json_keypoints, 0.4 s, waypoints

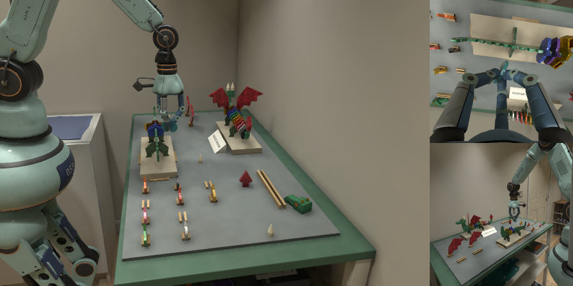R 423 -18 159, 0 -4 -100, 32 95 -4, 3, tips 0 -12 147, 6 5 145, -6 5 146. Base. Camera 449 -1036 514, 11 91 -39, 99 -11 1
{"arm": {"points": [422.9, -13.2, 279.0, 419.1, -29.0, 159.6, 426.3, -7.7, 158.7], "thumb": [0.0, -11.6, 147.0], "index": [6.5, 5.0, 144.9], "middle": [-6.4, 4.8, 145.6]}, "base": [0.0, 0.0, 0.000]}

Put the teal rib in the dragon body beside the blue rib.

{"arm": {"points": [386.2, 36.3, 270.4, 386.7, 20.4, 151.0, 387.3, 40.4, 150.1], "thumb": [0.0, 3.3, 139.1], "index": [1.5, -5.0, 139.9], "middle": [-0.4, -7.2, 138.6]}, "base": [-0.3, 0.1, 0.000]}
